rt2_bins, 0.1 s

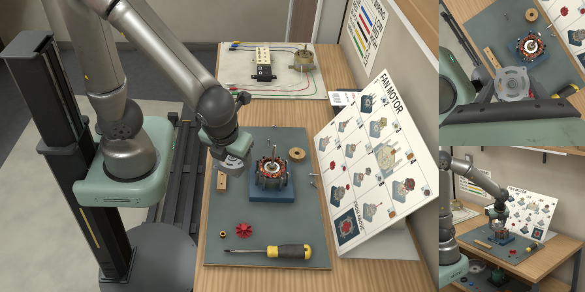R 334 -107 170, 15 30 -94, 88 -47 -1, 72. Base. Camera 341 -717 802, -5 72 -69, 100 5 -2

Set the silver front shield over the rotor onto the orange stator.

0 141 135 133 126 128 94 102 128 128 128
